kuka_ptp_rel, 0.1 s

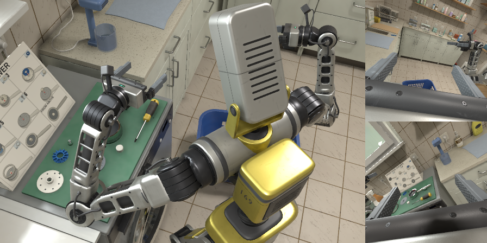R joints 6 42 53 133 -76 83 8, 349 -314 1193, 75 64 -15, 56 -75 -35, 110. L joints 36 45 9 137 -80 68 7, 350 134 1241, 43 -89 -11, -89 -45 10, 110. Torso joints 413. Base. Camera -336 505 1996, 50 -37 -78, -56 -83 3

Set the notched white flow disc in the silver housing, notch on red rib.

SET_base({forward 0.0, left 0.0, turn_left 3.39})
